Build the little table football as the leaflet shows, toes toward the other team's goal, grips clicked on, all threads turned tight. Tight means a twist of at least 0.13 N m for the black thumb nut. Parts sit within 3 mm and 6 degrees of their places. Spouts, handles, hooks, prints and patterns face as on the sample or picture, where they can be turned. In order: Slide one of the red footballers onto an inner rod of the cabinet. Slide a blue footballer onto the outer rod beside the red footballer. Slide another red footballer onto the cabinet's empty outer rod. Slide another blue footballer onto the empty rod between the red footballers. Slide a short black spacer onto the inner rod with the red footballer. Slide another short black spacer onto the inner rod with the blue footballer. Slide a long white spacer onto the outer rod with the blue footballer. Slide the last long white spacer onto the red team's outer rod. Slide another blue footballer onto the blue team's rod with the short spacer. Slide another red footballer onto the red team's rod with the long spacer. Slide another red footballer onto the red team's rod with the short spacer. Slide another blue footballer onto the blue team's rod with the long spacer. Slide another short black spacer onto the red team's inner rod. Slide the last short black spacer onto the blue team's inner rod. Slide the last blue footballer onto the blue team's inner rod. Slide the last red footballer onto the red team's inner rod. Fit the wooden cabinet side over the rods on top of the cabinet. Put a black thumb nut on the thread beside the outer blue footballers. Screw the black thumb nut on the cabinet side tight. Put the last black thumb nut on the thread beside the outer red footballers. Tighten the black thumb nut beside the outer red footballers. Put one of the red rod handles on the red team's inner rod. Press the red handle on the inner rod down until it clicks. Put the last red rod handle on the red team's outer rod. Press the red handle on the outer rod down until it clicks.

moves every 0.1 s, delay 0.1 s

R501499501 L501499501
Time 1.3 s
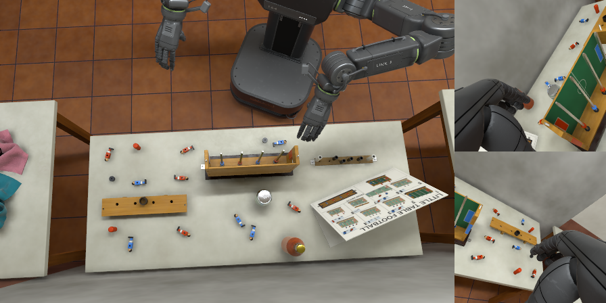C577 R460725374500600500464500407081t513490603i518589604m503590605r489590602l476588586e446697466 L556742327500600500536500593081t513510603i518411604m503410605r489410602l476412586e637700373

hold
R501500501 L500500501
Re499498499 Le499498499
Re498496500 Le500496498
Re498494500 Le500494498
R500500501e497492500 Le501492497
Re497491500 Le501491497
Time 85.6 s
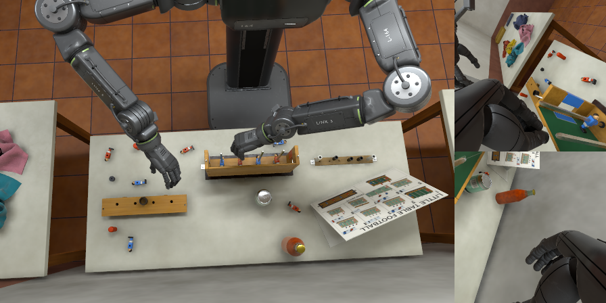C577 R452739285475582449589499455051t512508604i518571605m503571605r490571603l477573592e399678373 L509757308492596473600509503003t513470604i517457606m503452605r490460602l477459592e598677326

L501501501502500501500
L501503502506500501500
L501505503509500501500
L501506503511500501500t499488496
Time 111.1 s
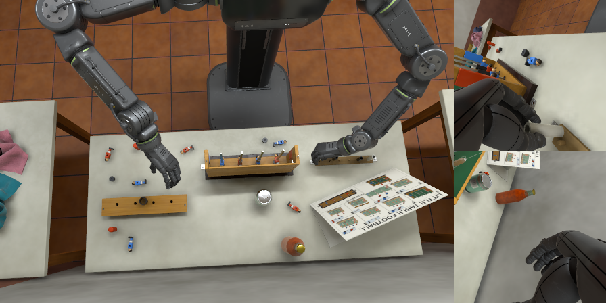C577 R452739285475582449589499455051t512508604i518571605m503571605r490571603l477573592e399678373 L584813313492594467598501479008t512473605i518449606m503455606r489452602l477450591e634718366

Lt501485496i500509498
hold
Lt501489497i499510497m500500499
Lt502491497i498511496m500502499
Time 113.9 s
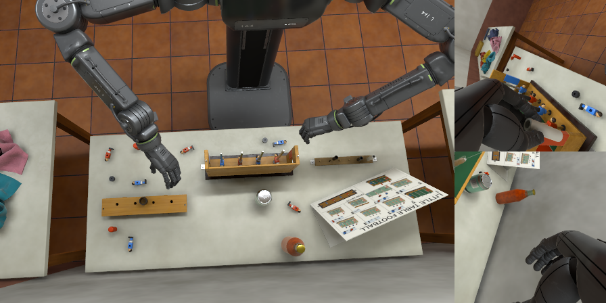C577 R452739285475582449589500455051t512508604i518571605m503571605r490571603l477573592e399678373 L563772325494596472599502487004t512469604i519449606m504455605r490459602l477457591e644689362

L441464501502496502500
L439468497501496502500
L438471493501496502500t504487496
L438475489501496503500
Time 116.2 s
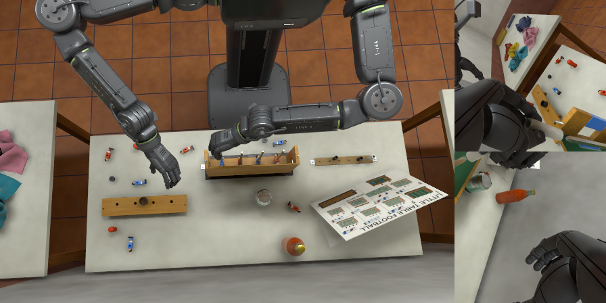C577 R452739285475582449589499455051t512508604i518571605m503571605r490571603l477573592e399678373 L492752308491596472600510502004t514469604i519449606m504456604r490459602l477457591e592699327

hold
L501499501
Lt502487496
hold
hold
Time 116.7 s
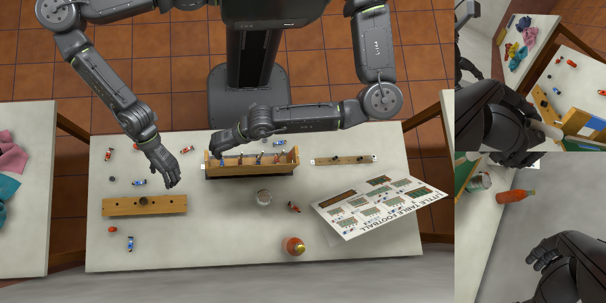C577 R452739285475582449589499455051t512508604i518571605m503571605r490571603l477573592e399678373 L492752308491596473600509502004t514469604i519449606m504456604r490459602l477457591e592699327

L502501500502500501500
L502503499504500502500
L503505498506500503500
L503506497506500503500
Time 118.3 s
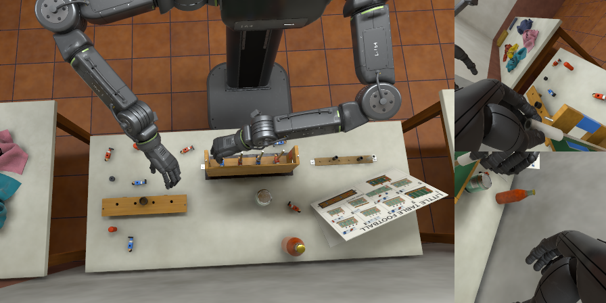C577 R452739285475582449589499455051t512508604i518571605m503571605r490571603l477573592e399678373 L493758307488597480599512503004t513469605i519449606m504456604r490459602l477457591e592702328

L501509501498500501500
L501519502495500501500t503488496i497513495
L501523503489501501500
L501521505483501501500t503489497i498512496
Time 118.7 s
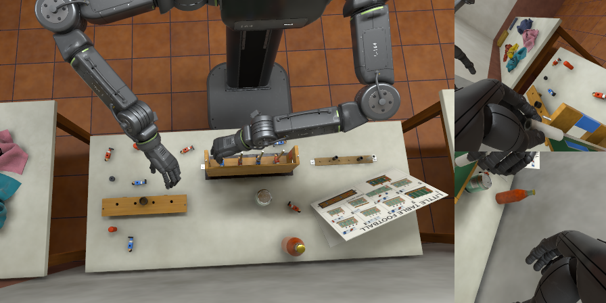C577 R452739285475582449589499455051t512508604i518571605m503571605r490571603l477573592e399678373 L493762307488597477599513503004t513469605i518449606m504456604r490459602l477457591e592706330

L501517505479501501500i500512496
L501516505477501501500t501489496
L501516505477501501500t501491497i500511497m500499501
L500516505476501502500t500493497i499509497
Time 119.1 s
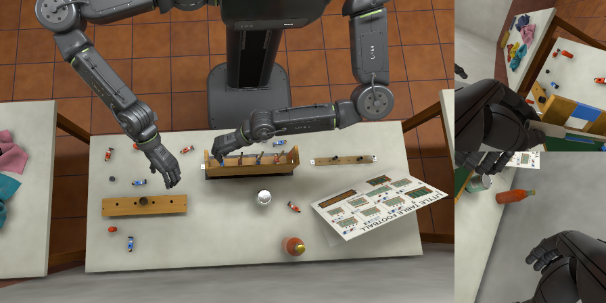C577 R452739285475582449589499455051t512508604i518571605m503571605r490571603l477573592e399678373 L493768307486589456599514498004t514469605i518449606m504456604r490459602l477457591e594717336

L500516505476501502500t500493498
L501516505476501502500i499511496m500501499
L501518504478501501500t501490497m500502498
L502522504480501501500t502489497
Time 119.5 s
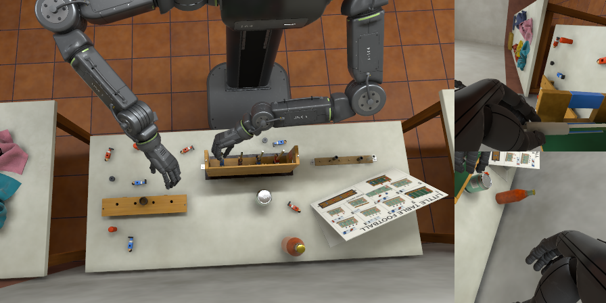C577 R452739285475582449589499455051t512508604i518571605m503571605r490571603l477573592e399678373 L492772308484576437599515494006t513471605i518450606m504454606r490459602l477457591e595727343

L502531504486501500500t502488497m500503498
L502540503492501500500m500504498e491525526
L501544503e488522523
L502543503t502489496l503502499e487519522
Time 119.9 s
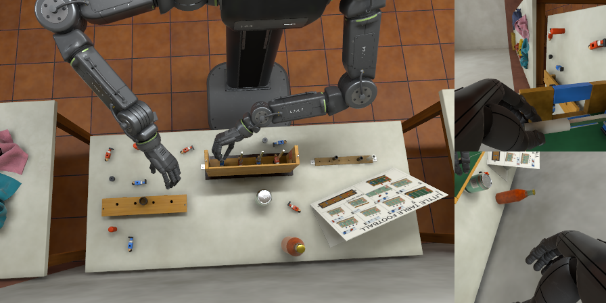C577 R451739285475582449589499455051t512508604i518571605m503571605r490571603l477573592e399678373 L492781308483564425599514490006t513470605i519450606m503453606r490459602l475455592e593737352

L502533502e489515518
L502521502e492510512
L502511502m501505497l501501500e496506507
Le498503503
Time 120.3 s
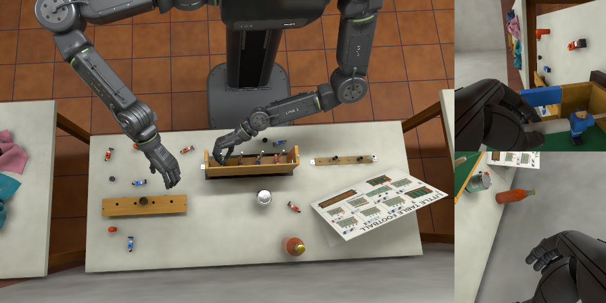C577 R451740285475582449589499455051t512508604i518571605m503571605r490571603l477573592e399678373 L492793308483563425599513489006t512471605i519450606m503453606r490459602l477455591e590742358

hold
hold
L501499501500500500500
hold
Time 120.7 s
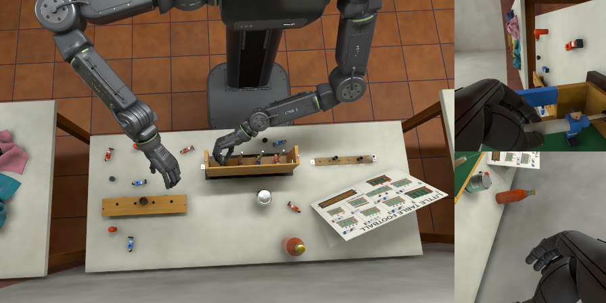C577 R451739285475582449589499455051t512508604i518571605m503571605r490571603l477573592e399678373 L492794308483563424599513489006t512470605i519450606m504453606r490459602l477455592e589742358

hold
hold
L501499501500500500500
hold
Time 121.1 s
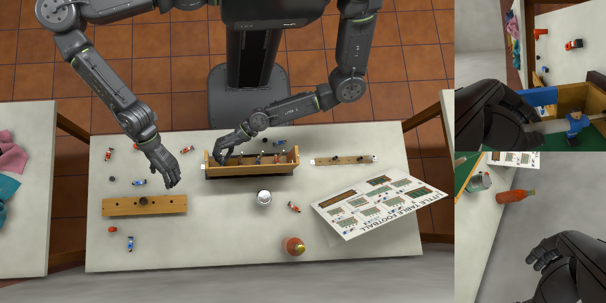C577 R452739285475582449589499455051t512508604i518571605m503571605r490571603l477573592e399678373 L492794308484563424599513489006t512471605i519450606m504454606r490459602l477455592e589742358

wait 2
Lt503489497i498509497
L502500502501500501500t502495499i499504499m500502499
L502500502502500501500t500501500i501500500m500499500l500499500
Li501499500r500499500
L502499503t500501500i500498500m500499500r500498500l500498500
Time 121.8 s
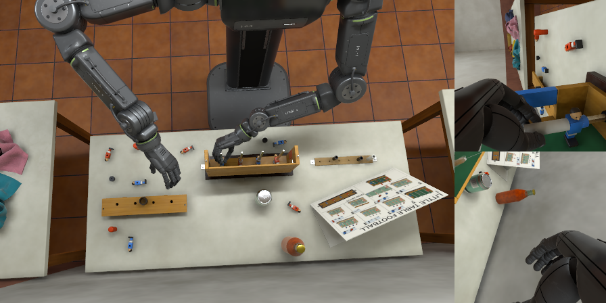C577 R451739285475582449589499455051t512508604i518571605m503571605r490571603l477573592e399678373 L492794308483564425599513490009t512472605i519449606m503451606r490459602l477454592e589742358

L501495508500500501500t500502499m500499499r500497500l500498500
L501490515499500501500t500503500i500497500m500498499r500496500l500497500
L500483524498500501500t501508499i500493499m500491498r500490500l500488500
L502478531t501512500i500488499m500487498r500481500l501483499
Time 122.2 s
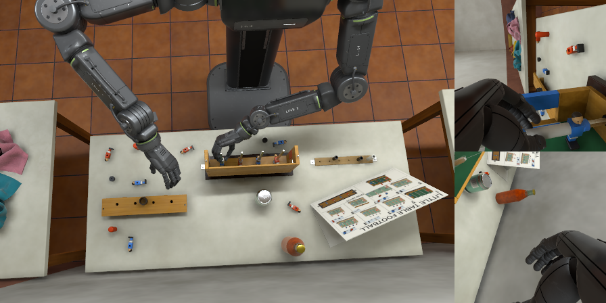C577 R451740285475582449589499455051t512508604i518571605m503571605r490571603l477573592e399678373 L492792312483564425598514489017t512476605i519445606m503447605r489451603l476449592e591742359

L515481536497500501500t501513499i499487499m500484499r500480498l501480499
L531488537496500502500t500509500i499492500m500490500r501489499l501488499
L549497533497499502500t500504500m500496501r500494499l500495500
L561504528499498501500e554496536
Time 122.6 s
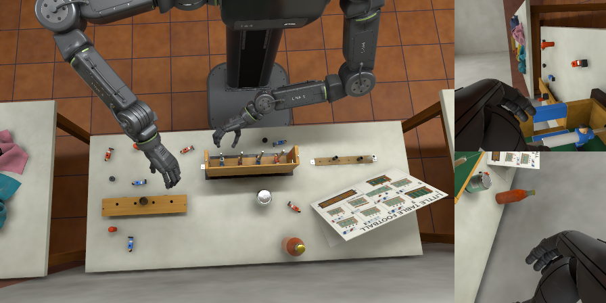C577 R451739285475582449589499455051t512508604i518571605m503571605r490571603l477573592e399678373 L498787322482561423598515489042t513488604i518434605m503433605r490435602l477431591e597743364

L568508522501497501500e555489535
L570510517503496500500l500501500
L572510514504496500500
L572509511504495500500
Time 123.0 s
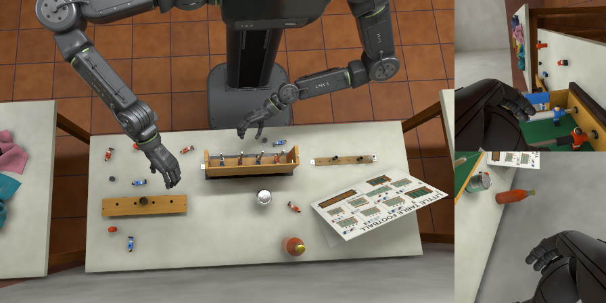C577 R452739285475582449589499455051t512508604i518571605m503571605r490571603l477573592e399678373 L522790330485563424599516493042t512488604i518434605m503433606r489433602l477431592e620739378

L573509509505495499500
L573508508505495499500
L573507506506495499500
L573506504507495499500
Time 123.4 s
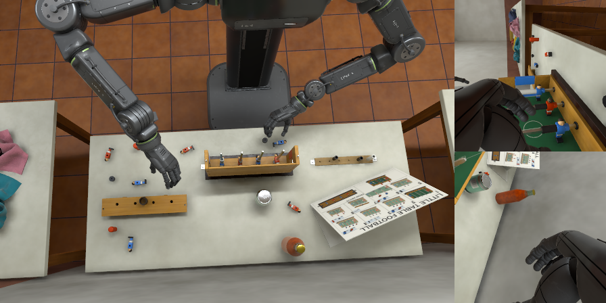C577 R452739285475582449589499455051t512508604i518571605m503571605r490571603l477573592e399678373 L546793332489568427599515500042t513488604i518434605m503433606r489433602l477431592e634731391

L573504502507495499500
L573503500507495499500
L573503499508494499500
L573502497508494499500
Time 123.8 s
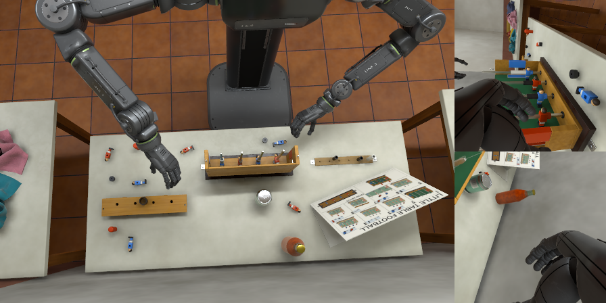C577 R452739285475582449589499455051t512508604i518571605m503571605r490571603l477573592e399678373 L567794333493573432599515505042t513488604i518434605m503433606r489433602l477431592e641723399

L573501495509494498500
L572500492509494498500e511479514
L572499489510493498500
L572499488511493498500
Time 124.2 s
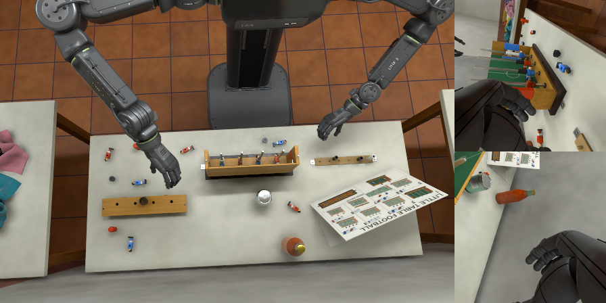C577 R452739285475582449589499455051t512508604i518571605m503571605r490571603l477573592e399678373 L594795331499581441598512514042t513488604i518434605m503433606r489433602l477431592e646714408

L572499486512493498500
L571499483512493498500
L570502479514492497500
L566505476515492497500
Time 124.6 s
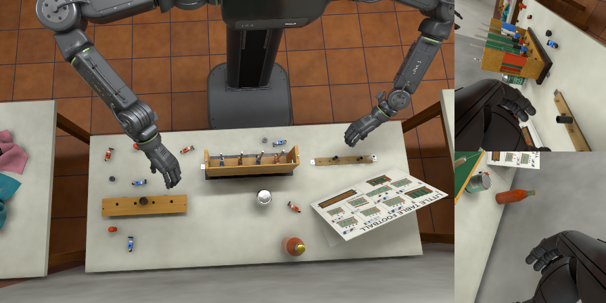C577 R452739285475582449589499455051t512508604i518571605m503571605r490571603l477573592e399678373 L615795326504587451597508522042t513488604i518434605m503433606r489433602l477431592e648709405

L551510477514493497500
L534514481511494497500
L517512489507497498500
hold
